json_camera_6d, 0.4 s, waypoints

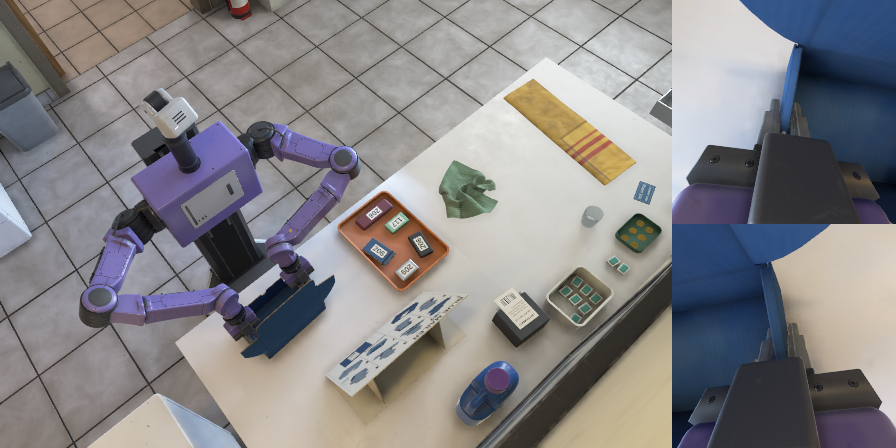R -253 377 1666, 39 73 55, -74 61 -29, 14. L -83 222 1720, 43 71 55, -73 64 -25, 14. Base. Camera 1637, -8 -49 -87
{"right": {"position": [-0.253, 0.377, 1.666], "rotation": [0.553, 0.293, -0.780, -0.735, 0.613, -0.290], "gripper": 0.014}, "left": {"position": [-0.083, 0.222, 1.720], "rotation": [0.535, 0.293, -0.793, -0.726, 0.639, -0.254], "gripper": 0.014}, "base": [0.000, 0.000, 0.000]}

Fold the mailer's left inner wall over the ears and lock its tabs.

{"right": {"position": [-0.250, 0.380, 1.672], "rotation": [0.547, 0.281, -0.788, -0.735, 0.611, -0.293], "gripper": 0.012}, "left": {"position": [-0.080, 0.233, 1.738], "rotation": [0.540, 0.295, -0.788, -0.719, 0.649, -0.250], "gripper": 0.012}, "base": [0.000, 0.000, 0.000]}
